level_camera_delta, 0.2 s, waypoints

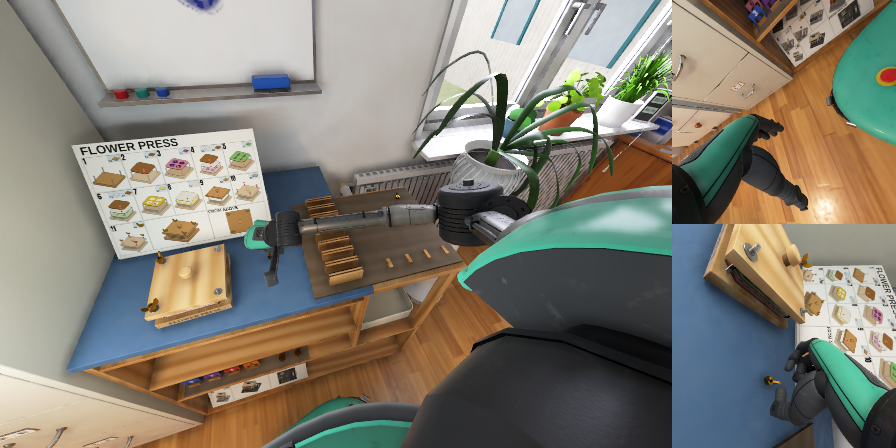R -173 540 422, 8 90 43, -98 0 19, 14, tips 17 26 106, 17 67 108, 7 43 74, -10 40 66, -21 39 60. L -328 911 -265, 2 92 -39, 52 -34 -78, 96, tips 15 12 123, 21 -106 124, 4 -106 125, -13 -107 122, -28 -104 102. Base. Head -33 43. Camera 1367, 2 72 70, 100 -3 0

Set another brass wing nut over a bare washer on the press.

R502501501481508505501t500500500i501500500m500500499l500500500 Lt500500500 B500500500
